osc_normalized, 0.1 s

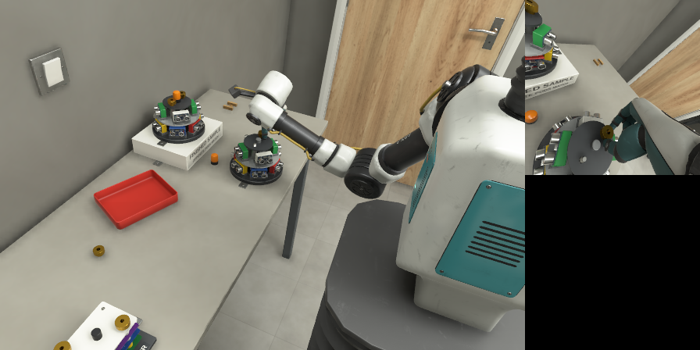R 469 -457 120, 0 0 -100, 32 -95 0, 6, tips 15 32 124, 15 62 125, 7 45 63, -10 42 56, -22 42 51. Base. Camera 148 464 737, 25 -74 -63, -92 -38 7

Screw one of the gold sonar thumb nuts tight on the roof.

[0.003, -0.006, 0.000, -0.001, 0.000, 0.166, 1.00, -0.009, -0.038, 0.009, -0.006, 0.041, 0.013, 0.000, 0.000, 0.000, 0.000, 0.000, 0.000, 0.000, 0.000, 0.000, 0.000, 0.000, 0.000]
